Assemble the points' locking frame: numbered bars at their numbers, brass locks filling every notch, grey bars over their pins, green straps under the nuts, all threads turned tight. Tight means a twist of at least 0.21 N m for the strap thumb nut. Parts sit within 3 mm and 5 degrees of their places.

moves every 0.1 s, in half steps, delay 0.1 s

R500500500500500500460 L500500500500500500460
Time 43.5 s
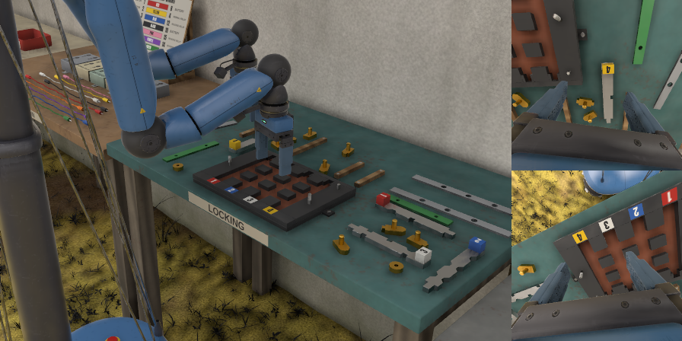C527 R512664584500600500450500587094e442631553 L494664667500600500450500587094e418623650

R497508507500496500460 L494508504500498500460
R493520519500490500460 L484520510500496500460
R488540541500476500500 L466536521500492500500
R480556566500462500460 L445548536500486500500
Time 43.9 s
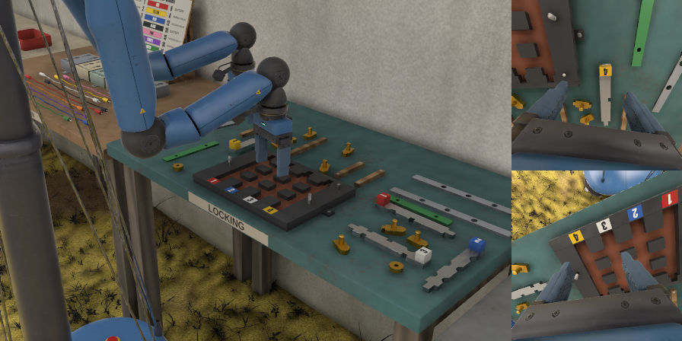C527 R511668587500600500445500583073e442631553 L492667668500600500448500585091e416624651

R473552589500448500472 L423540550500480500460
R469532607500436500500 L407520560500476500471
R467514617502428501500 L400508566500470500500
R466504619502426501500 L400502566500464500500
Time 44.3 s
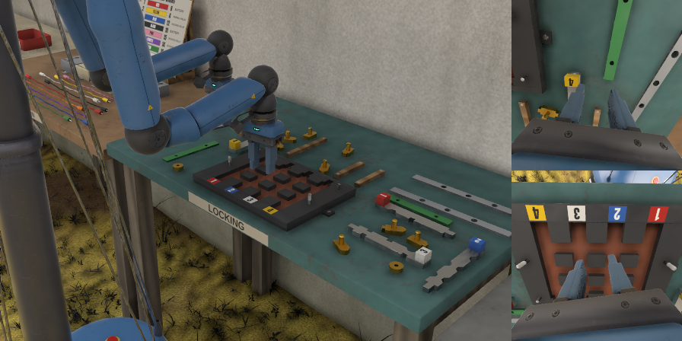C527 R505678608500600499415500552038e443631556 L474675680500600500435500576040e403628651

R466500619502424501500 L399500565502458501500
R465498621503424499500 L399498565502456501500
R465496621503424499500 L398498567500456500500
R466496619502424501500 L398500567499458502500
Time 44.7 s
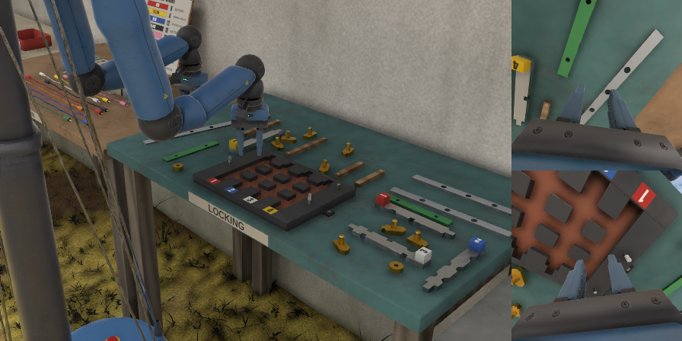C527 R497678634500600500400500497038e449628568 L451674695501600500414501551040e389631649

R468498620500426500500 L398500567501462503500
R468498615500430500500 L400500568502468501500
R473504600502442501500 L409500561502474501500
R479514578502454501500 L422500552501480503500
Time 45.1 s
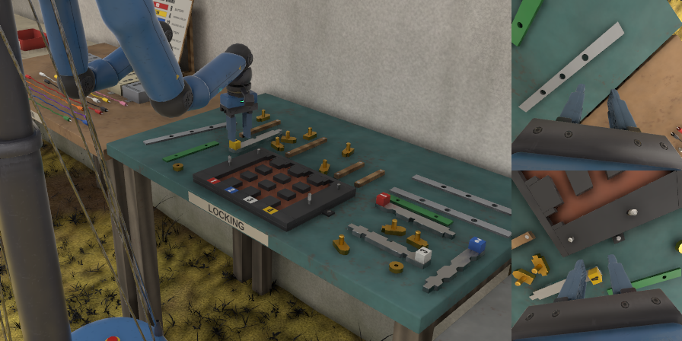C527 R489678660500600499416500445038e453621586 L429675709501600499404501526040e383632646

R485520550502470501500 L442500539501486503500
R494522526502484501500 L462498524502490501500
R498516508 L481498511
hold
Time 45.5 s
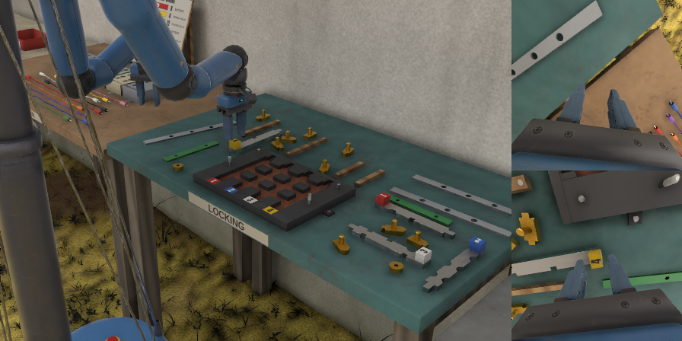C527 R486683669500600500429499429038e455615596 L417675716501600500401501516040e382632646

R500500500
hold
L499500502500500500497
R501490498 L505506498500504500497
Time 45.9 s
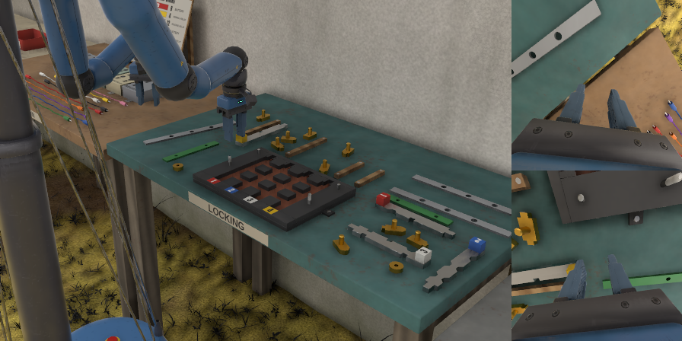C527 R486683669500600500429500430038e455615597 L417675716500600500401500516040e382632646

R502478492 L517516492500514500500
R503466475500504500500 L533516482500530500500
R504460453500508500500 L553508472500548500500
R506468427500514500500 L573504462500566500500
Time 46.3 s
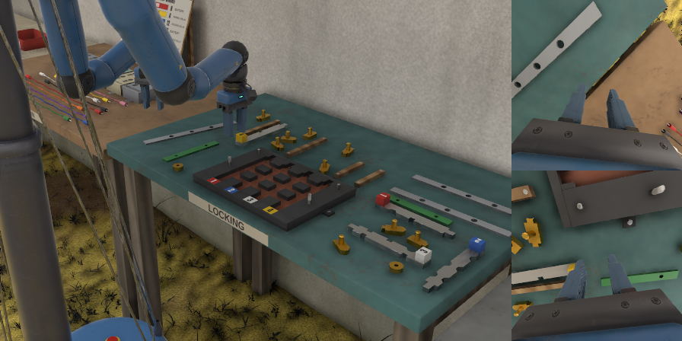C527 R487677666500600500427500431038e454617594 L422678714500600500406500533037e382632646

R508486402500520500500 L590500454500578500500
R510498385500524500500 L599498449498584499500
R511500379498530499500 L603498447498586499500
R510500376498536499500 L604498447498586499500
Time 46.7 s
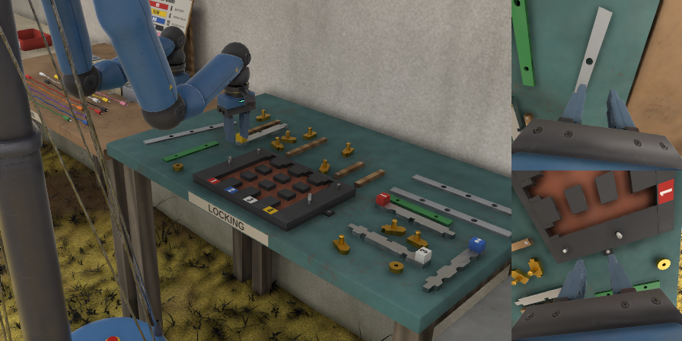C527 R489674644500600501417501444038e450626577 L443678704499600500441500581037e386631648

R511502375499540502500 L602500448498586499500
R511502375499542502500 L602500448498586499500
R510500376498544499500 L604500448501586498500
R513500378498544499500 L602498448501586498500
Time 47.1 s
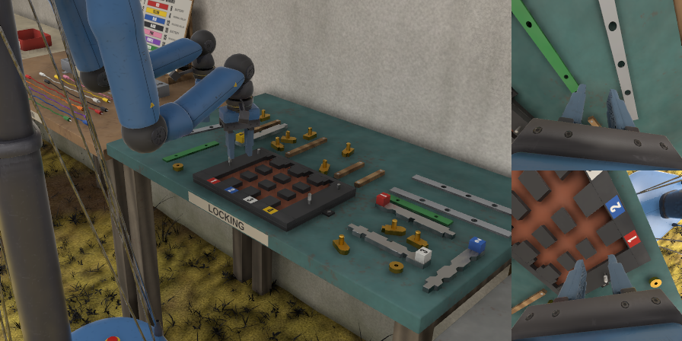C527 R491674616500600501404500471038e441631558 L466678692499600500504500600037e396630652

R520502383498544499500 L596498450498584499500
R534502390497544501500 L584504458498574499500
R551500396497544501500 L565516469499558497500
R557500392498546499500 L542522480499540497500
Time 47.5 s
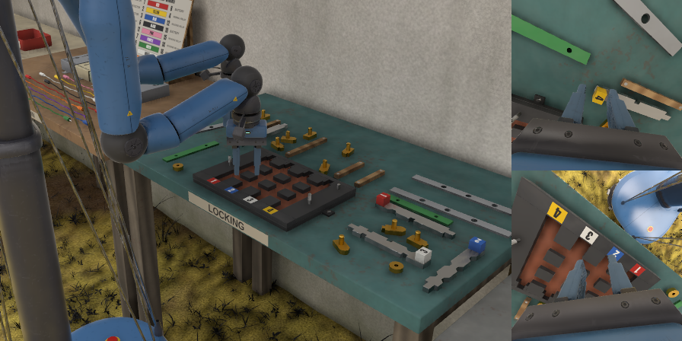C527 R497674591500600501400500504038e432632548 L486679682499600500560501580037e411625654

R555502382498546499500 L522522491500522500500
R546500369498544499500 L509514495500510500500
R534500357498544499500 L501506498
R519500352498544499500
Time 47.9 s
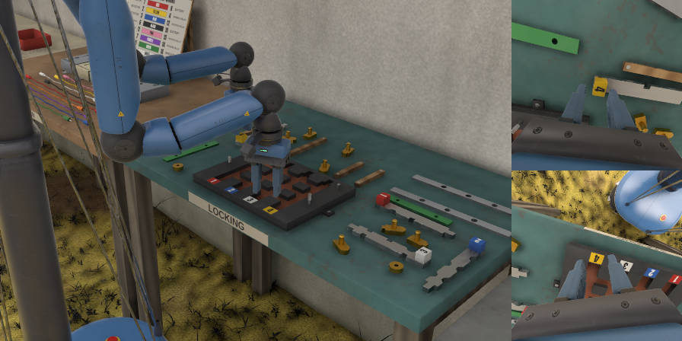C527 R509674564500600501407500538038e432632548 L491683680499600500572501569037e415623654

R506500352498544499500
R491500354498542499500
R477502361498540499500
R467502374497536501500
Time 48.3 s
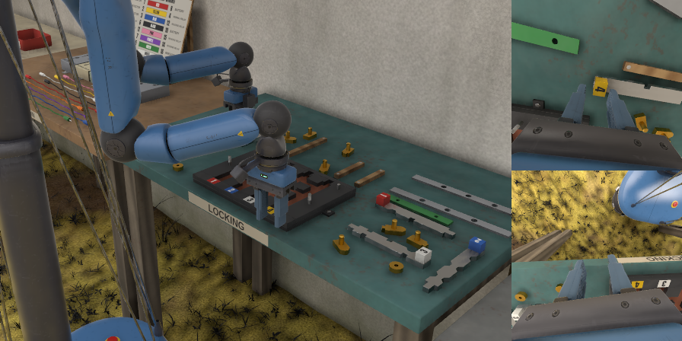C527 R509674532500600501424499565038e432632549 L491683680500600500572501570037e415624654

R459500386497530501500
R466500398497524501500
R483500410497520501500
R498500430497514501500
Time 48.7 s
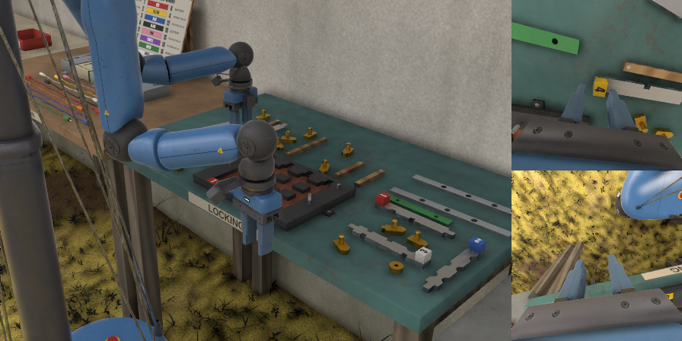C527 R501674509500600501440499580038e433632549 L491683680500600500572501570037e415624654

R502502453498508499500
R501500474498506499500
hold
hold
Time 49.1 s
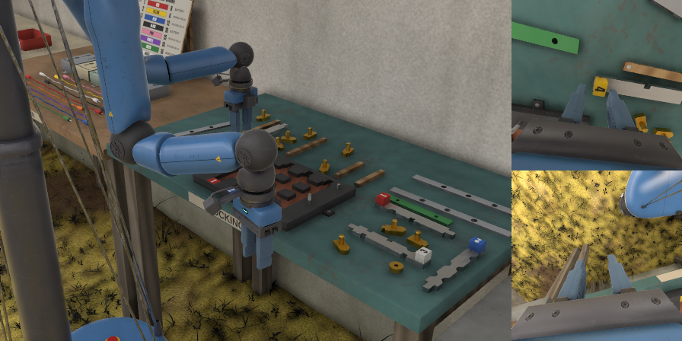C527 R502674500500600500445500584038e438632546 L491683680499600500572501570037e415624654

R500500500
B502498502
B507493507
B515487514
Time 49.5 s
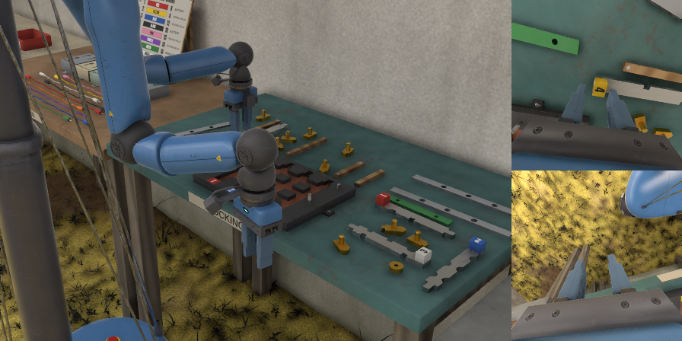C527 R502674500501600500445500583038e438632546 L491683680500600500571500570037e415624654

B522481521
B528476526
B532473529
B535471531
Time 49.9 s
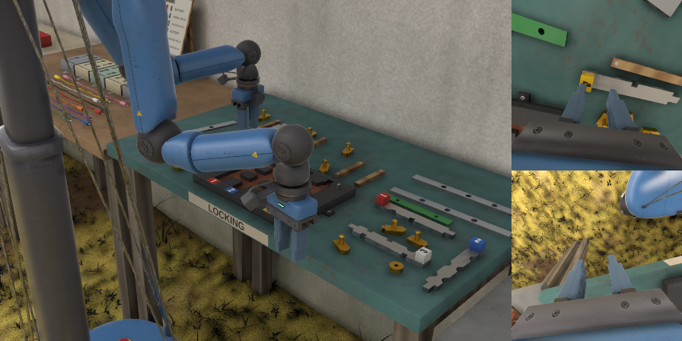C527 R522674506501600500439500580038e452632546 L497683684500600500566500575037e423624653

B535471533
B534472532
B531474529
B526477525
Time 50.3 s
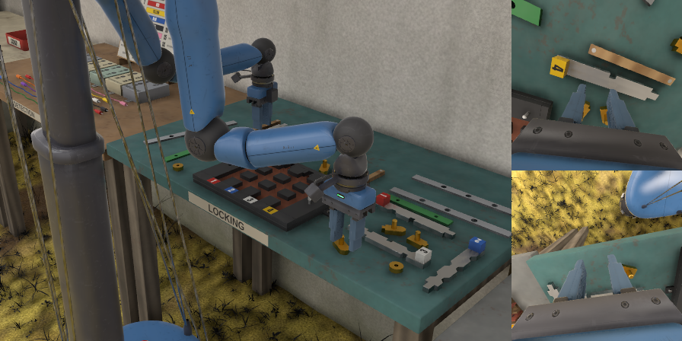C527 R549675516500600500432500573038e476632550 L508683692499600500559501581037e436624653

B521482520
B514488514
B507494507
hold
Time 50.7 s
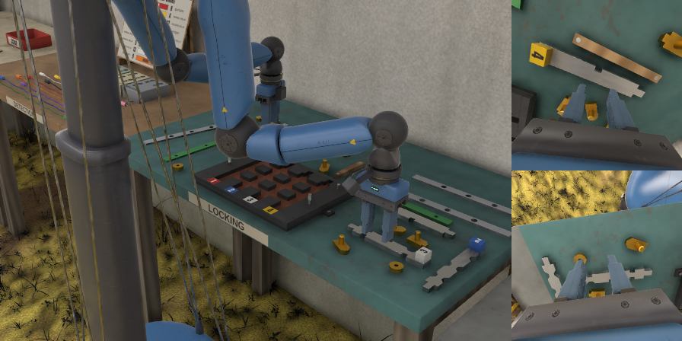C527 R564675523500600500428500569038e491632553 L513683696499600500554501584037e444624654

hold
hold
hold
hold
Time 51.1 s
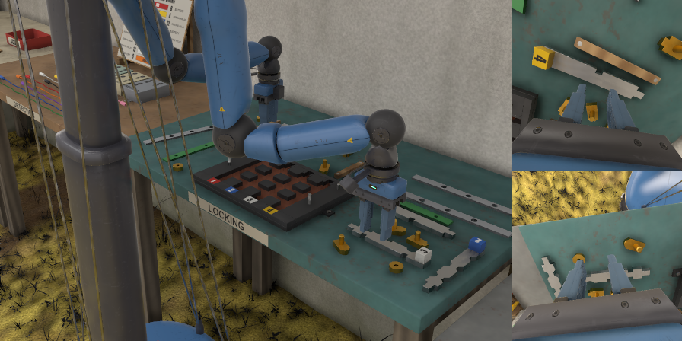C527 R563674523501600500428500569038e491632553 L511683696500600500554500584037e444624654

hold
hold
hold
hold
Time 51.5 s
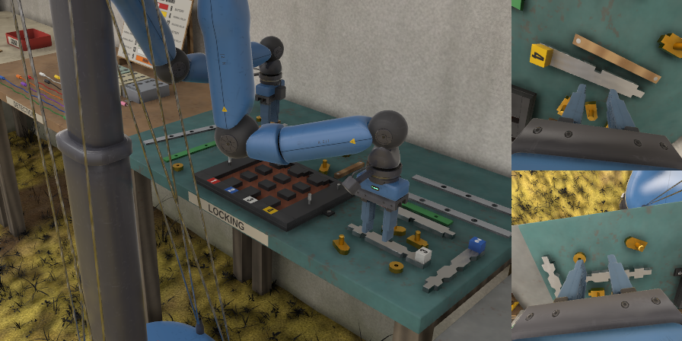C527 R564675523500600500428500569038e491632553 L513683696499600500554501584037e445624654

hold
R500506500e500506500 L500498500e500506500
R502514501e500514500 Le500514500
R500518500e500518500 Le500518500
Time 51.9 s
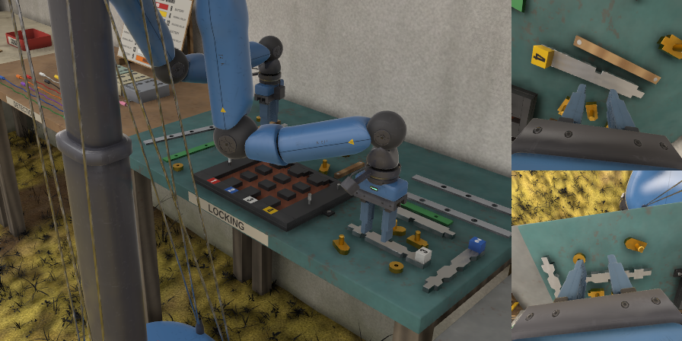C527 R563675523500600500428500569038e491632553 L512683696500600500554501584037e445624654

R500514500e500516500 L500502500
L500500500
hold
hold
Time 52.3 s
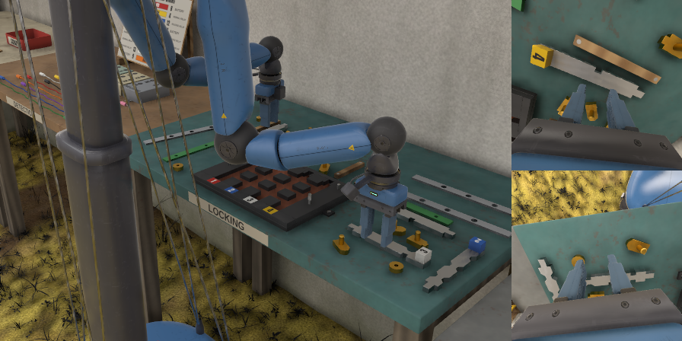C527 R564678523500600500428500569038e491635553 L512683696500600500554501584037e445627654

hold
R501500498
R508500499
R520500501500502500500
R542500502
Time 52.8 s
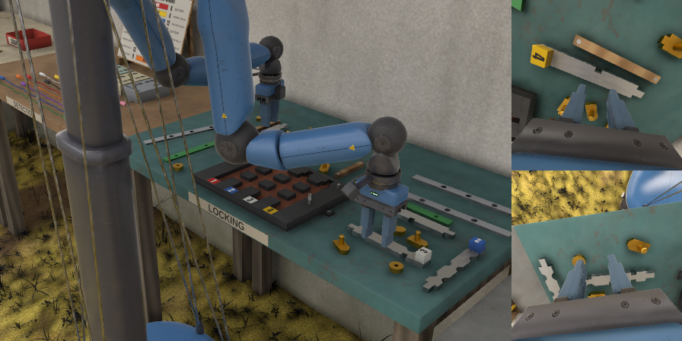C527 R564678523500600500428500569038e492635553 L512683696500600500554501584037e445627654

R560500502500504500500
R574500503
R582502503500504500500
R573510501500504500500
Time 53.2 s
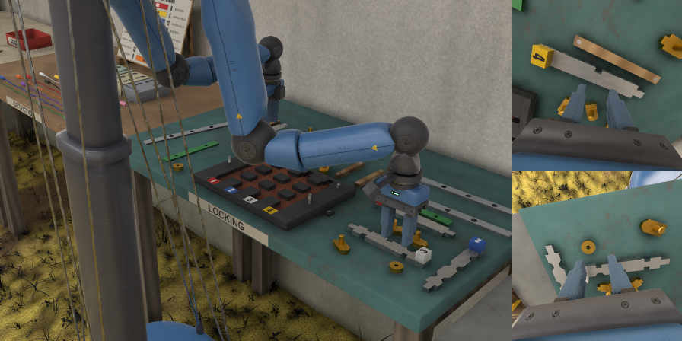C527 R577678524500600500430500571038e502634550 L512683696500600500554500584037e445627654

R554518502500504500500
R532522502
R514520501
hold
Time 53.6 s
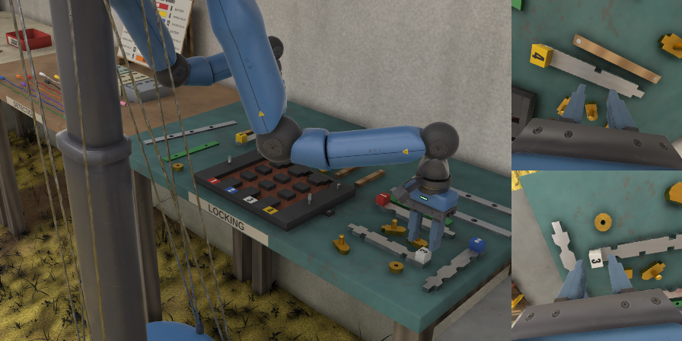C527 R589682524499600500432500573038e513631547 L512683696500600500554501584037e445627654

R500502500
hold
hold
R497520500
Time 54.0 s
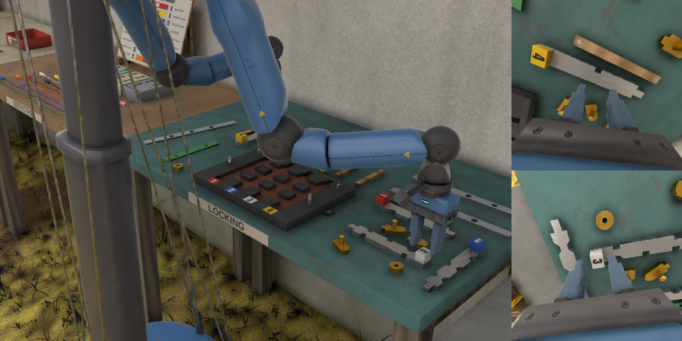C527 R590683524500600500432500573038e514630547 L512683696500600500554501584037e445627654

R496538502500502500500
R497534500
R500522500500500500462
R500512500
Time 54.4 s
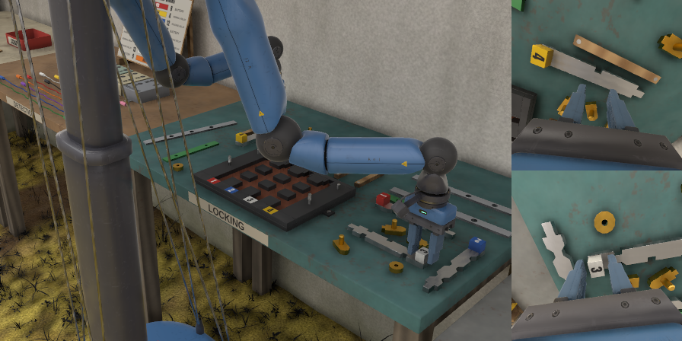C527 R590690524500600500432500574038e513631547 L512683696500600500554501584037e445627654

R500506500
hold
hold
hold
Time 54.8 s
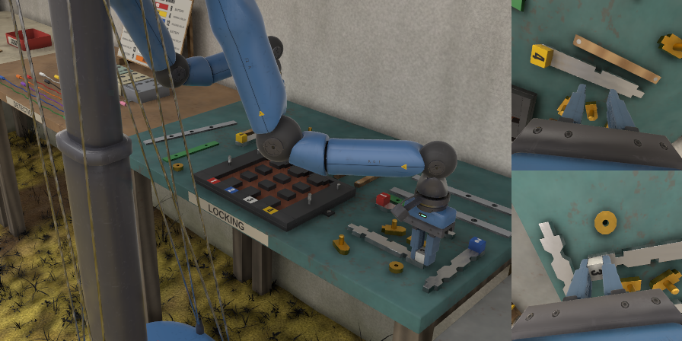C527 R590691524500600500432500573022e513631547 L512683696500600500554501584037e445627654

hold
R500486500
R499468502
R496444505500502500500
R489426507502506501500
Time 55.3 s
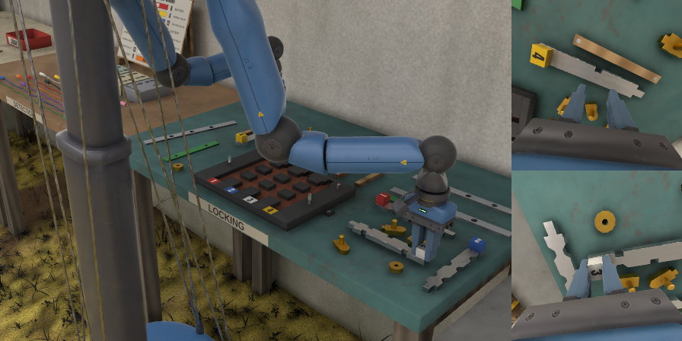C527 R590687525501600499432501574022e512631548 L513683696499600500554501584037e445627654

R475430519502514501500
R456446534502524501500
R432470551503534502500
R416486564503544502500
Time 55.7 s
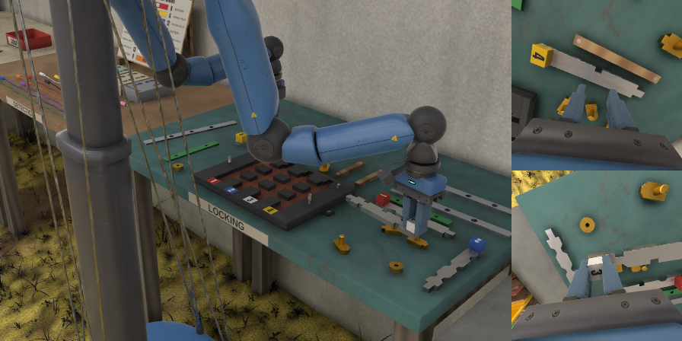C527 R583674530501600499444502583022e508632550 L512683696499600500554501584037e445627654

R407494572502548501500
R410496575502548501500
R445498573503548502500
R479498572503548502500
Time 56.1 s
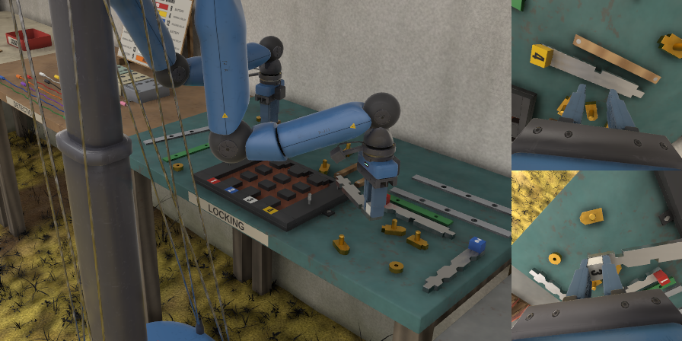C527 R564673546501600498478502597022e488635555 L512683696500600500554501584037e445627654

R468498582504550501500
R436500590504550501500
R410498597504548501500
R398496600506546499500
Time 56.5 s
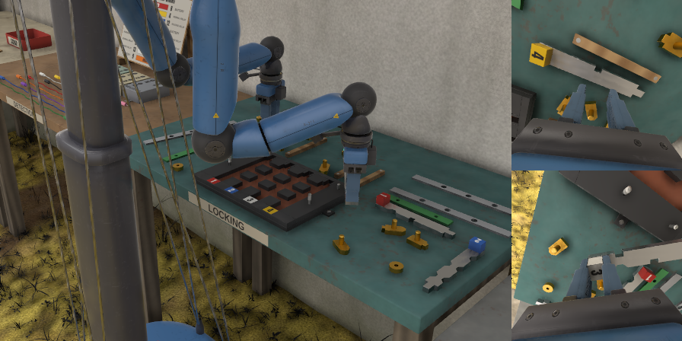C527 R554674564500600497517502599022e478635555 L513683696499600500554501584037e445627654

R388496593506544499500
R387496584504542501500
R391498570504540501500
R395500549506536499500
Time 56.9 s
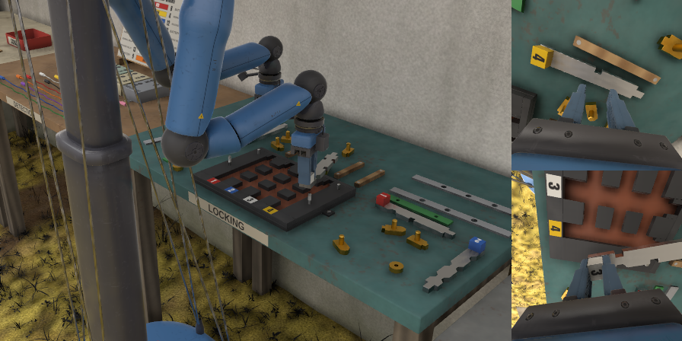C527 R529673583500600497549502587022e465632543 L512683696500600500554501584037e445627654

R397500536506534499500
R407502524504532501500
R423508510504526501500
R451524504504516498500
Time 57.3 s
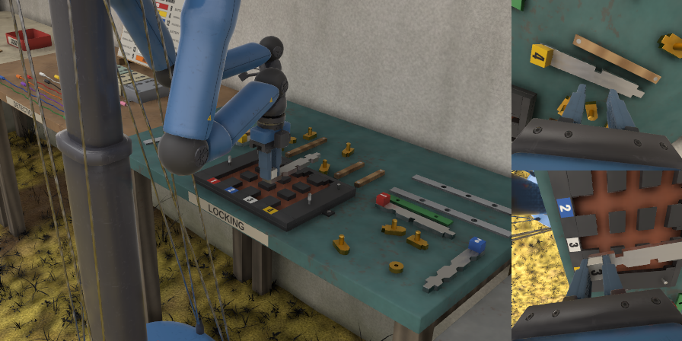C527 R508675589500600498569502572022e466627525 L512683696499600500554501584037e445627654

R478538503504508498500
R496536502
R502524501
R502510501
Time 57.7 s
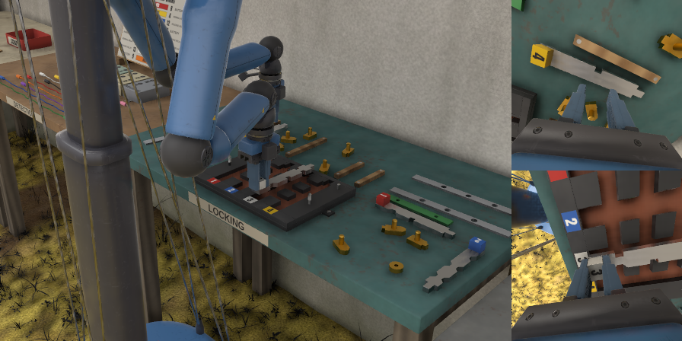C527 R503682590499600499573501568022e468625519 L512683696500600500554501584037e445627654

R498500499501500498500
hold
R499496502502500497500
hold
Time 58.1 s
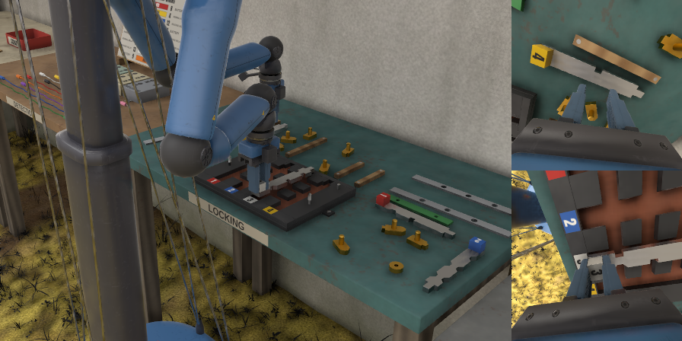C527 R503683590499600499573501568022e468625519 L512683696500600500554501584037e445627654

R502496501502500497500
R502496501504500495500
R500500500507500495500
R497502500508498493500
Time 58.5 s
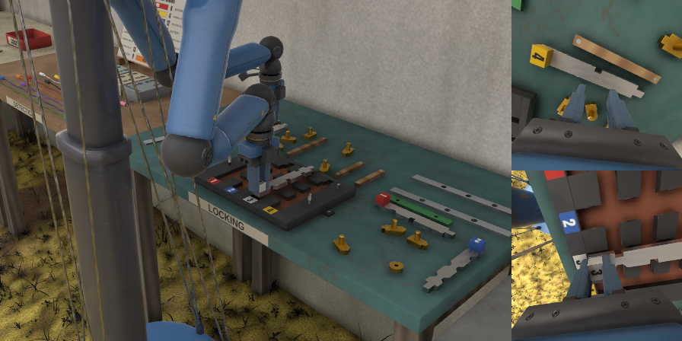C527 R503684590500600500573499568022e468625518 L512683696499600500554501584037e445627654

R499504502506500492500
R500506500504500495500
R500506500
R498504499
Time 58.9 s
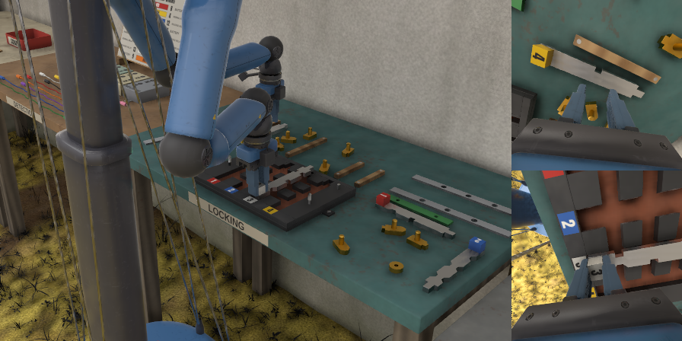C527 R503686590503600503573496568022e468624515 L512683696500600500554501584037e445627654

R500500500501500498500
R500500500500500500500
R502498501500500500500
hold
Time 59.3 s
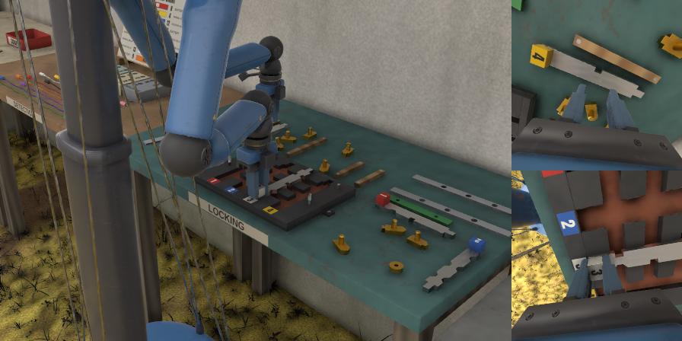C527 R503687590502600502573498568022e468624516 L512683696500600500554501584037e445627654

hold
R502500501
R502508501500502500510
R502508501500502500509
